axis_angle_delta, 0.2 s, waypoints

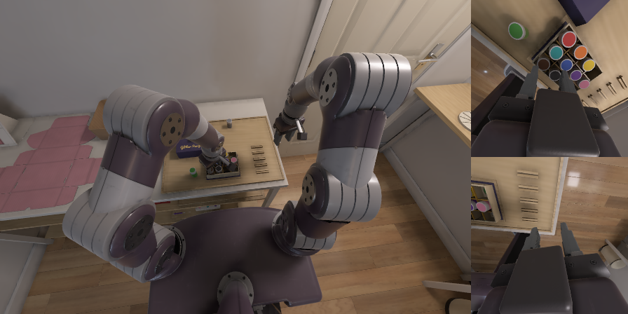R 403 -257 180, 1 1 -100, 28 -96 0, 44. L 365 36 98, 13 7 -99, 57 -82 1, 44. Base. Camera 9 -11 746, 51 -7 -86, -13 -99 0

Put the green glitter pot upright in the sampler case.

right position: 0.0 0.1 0.0; rotation: -1.00 0.02 0.03 0.1
left position: 1.0 4.5 0.5; rotation: -0.07 0.22 -0.97 16.4
